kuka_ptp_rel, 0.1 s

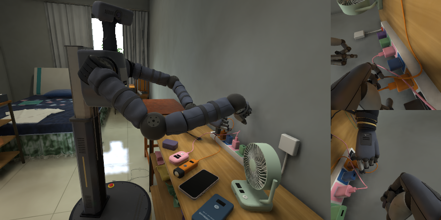R joints 54 27 -36 69 88 -53 -87, 727 -138 184, 64 21 -74, 2 96 29, 0, tips 21 44 80, 17 47 124, 6 43 75, -10 40 66, -21 34 61. L joints 75 16 -107 82 -6 -52 32, 691 8 95, 82 37 -43, -43 90 -4, 33, tips 15 -15 111, 15 -82 112, 7 -44 72, -10 -41 62, -22 -40 57. Torso joints 679. Base. Camera 377 -883 442, -4 96 -28, 100 5 3

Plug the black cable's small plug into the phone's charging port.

R: PTP_REL {A1 0.00, A2 -0.01, A3 0.01, A4 -0.05, A5 0.02, A6 0.00, A7 -0.04}
L: PTP_REL {A1 -0.01, A2 0.01, A3 0.00, A4 0.10, A5 0.00, A6 -0.09, A7 -0.02}
L: GRIP(35.8)
